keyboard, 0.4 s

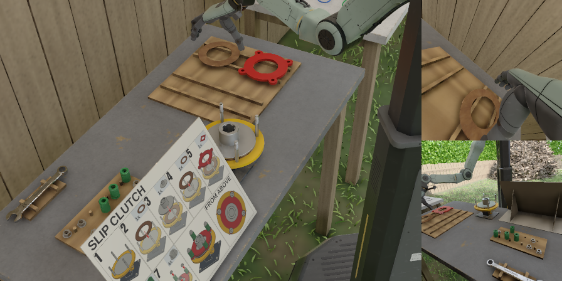R -47 1080 1596, -1 100 0, -89 -1 45, 115, tips 19 -28 138, 27 141 139, 5 141 140, -16 142 135. Base. Camera 1149, -4 69 72, 100 6 0

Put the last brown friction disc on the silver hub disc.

> f7
